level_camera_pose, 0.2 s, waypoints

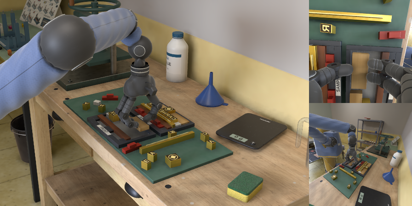R -44 692 1348, -1 100 -2, -84 -2 -54, 28, tips 0 -27 159, 15 23 161, -15 23 161. Base. Camera 1626, 0 42 91, 100 -1 0
R489673587499600498416498446028t500500500i500500500m500500500 B500500500

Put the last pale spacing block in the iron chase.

R489677588500600498416498446014t500512494i500491496m500491496 B500500501
